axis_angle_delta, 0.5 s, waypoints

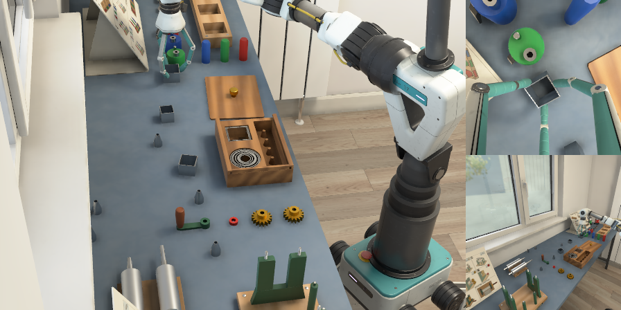R 415 -669 35, 0 0 -100, -3 100 0, 48, tips 0 -32 199, 23 13 198, -28 18 199. Base. Camera 1342 974 1287, -44 -62 -64, -83 56 3

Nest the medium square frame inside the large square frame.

position: 0.0 7.2 5.0; gripper: 3.3; thumb: 0.0 1.2 -0.3; index: -1.2 -0.6 -0.3; middle: 1.6 -1.4 -0.5
base: 0.0 0.1 0.0
